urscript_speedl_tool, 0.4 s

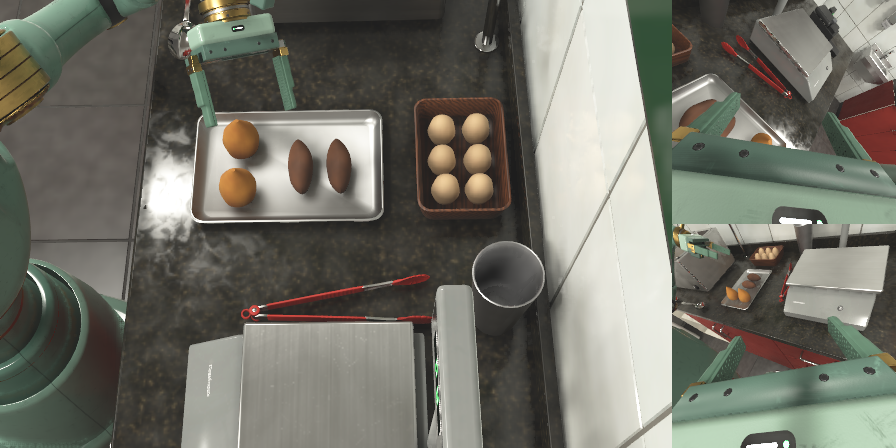R -468 951 214, 73 50 46, 51 6 -86, 110. L -160 1015 655, 21 52 -83, -83 -35 -43, 110. Camera 1234, -4 90 43, 100 4 0

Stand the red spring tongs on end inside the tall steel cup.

speedl(in_tool([0.000, 0.000, 0.000, 0.00, 0.00, 0.00]), a=5) # right
rq_move(0) # right
speedl(in_tool([0.019, -0.020, 0.143, 0.60, -0.18, -0.28]), a=5) # left
rq_move(0) # left
